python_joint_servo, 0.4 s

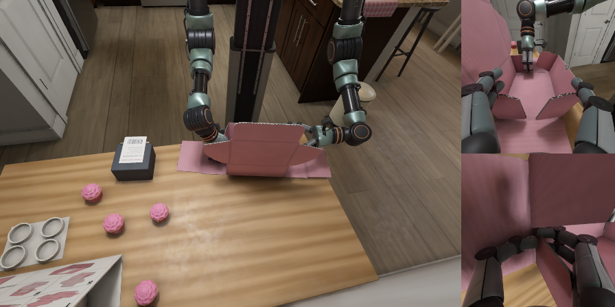R joints 3 -4 78 22 -79 -93, 426 -104 790, 3 44 -90, 1 90 44, 0, tips 0 -9 126, 12 7 133, -12 8 131. L joints 5 11 61 90 -94 -29, 393 106 898, -5 -98 -17, -100 6 -8, 111, tips 0 64 147, 12 -65 147, -12 -64 147. Torso joints 851. Base. Camera 913 -143 1506, -59 6 -81, 1 100 6
right.servo_j([0.044, -0.072, 1.360, 0.391, -1.386, -1.619])
right.gripper.move(0.000)
right.move_thumb(0.000, -0.009, 0.126)
right.move_index(0.012, 0.007, 0.133)
right.move_middle(-0.012, 0.008, 0.131)
left.servo_j([0.093, 0.197, 1.060, 1.565, -1.641, -0.505])
left.gripper.move(0.111)
left.move_thumb(0.000, 0.064, 0.147)
left.move_index(0.012, -0.065, 0.147)
left.move_middle(-0.012, -0.064, 0.147)
torso.move(0.851)
base.move(0.000, 0.000, 0.000)

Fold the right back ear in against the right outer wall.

right.servo_j([0.066, -0.064, 1.297, 0.417, -1.376, -1.629])
right.move_thumb(0.000, 0.003, 0.120)
right.move_index(0.012, -0.007, 0.122)
right.move_middle(-0.012, -0.007, 0.123)
left.servo_j([0.135, 0.183, 0.966, 1.543, -1.638, -0.557])
left.gripper.move(0.095)
left.move_thumb(0.000, 0.060, 0.147)
left.move_index(0.012, -0.059, 0.148)
left.move_middle(-0.012, -0.059, 0.148)
